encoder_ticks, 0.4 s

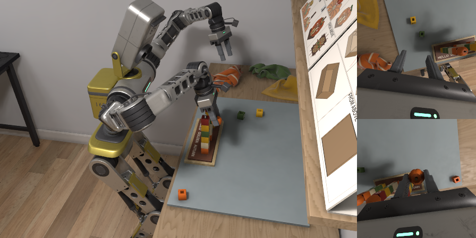R joints 134 42 -106 113 106 -84 67, 424 -152 249, 34 -1 -94, -1 -100 0, 35. L joints 139 66 -104 109 112 -92 20, 409 276 297, 34 -16 -93, -42 -91 0, 48. Torso joints 335. Base. Camera 549 -1208 1027, -20 78 -59, 97 22 -4
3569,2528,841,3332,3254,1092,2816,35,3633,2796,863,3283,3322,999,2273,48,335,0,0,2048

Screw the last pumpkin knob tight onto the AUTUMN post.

3614,2444,885,3374,3327,1093,2939,25,3632,2796,862,3283,3321,1000,2273,48,335,0,0,2048
